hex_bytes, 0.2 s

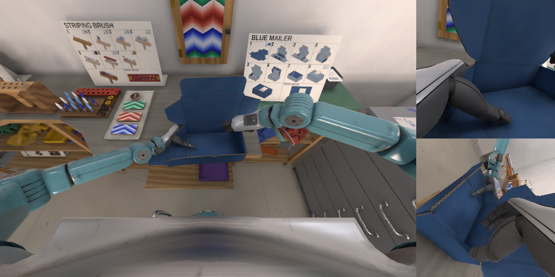R 110 434 321, -4 89 45, -100 -4 0, 50, tips 15 14 125, 21 79 125, 4 79 125. L -71 523 343, 86 51 6, -6 21 -98, 85, tips 26 -1 126, 21 -102 125, 4 -99 125. Base. Head 0 57. Camera 539, 0 84 54, 100 0 0

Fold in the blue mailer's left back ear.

823926860820A4B7347A6800800800800800800800800800800800800800800800195800800800800800800800800800800800800800800
